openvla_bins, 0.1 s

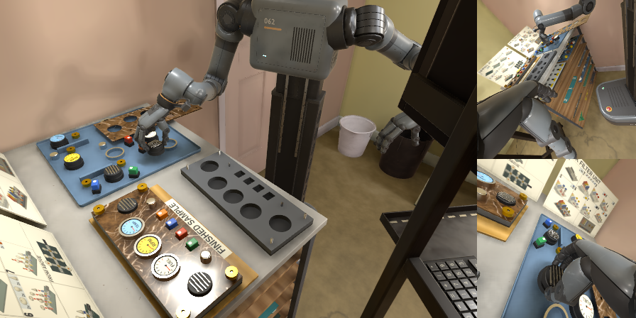R -279 -50 1045, -1 80 60, -91 24 -34, 42, tips 16 17 123, 26 75 124, 6 76 124, -13 40 59. L 488 -49 963, -1 80 60, 100 -4 7, 96, tips 17 13 122, 29 -106 123, 6 -107 125, -18 -107 121. Base. Camera 1533, 1 -80 -60

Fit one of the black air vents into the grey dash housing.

138 126 123 130 114 118 72 128 128 128 128 128 128 128 128 128 128 128 128 128 128 128 128 128 128 255 128 128 128 128 128 128 128 128 128 128 128 128 128 128 128
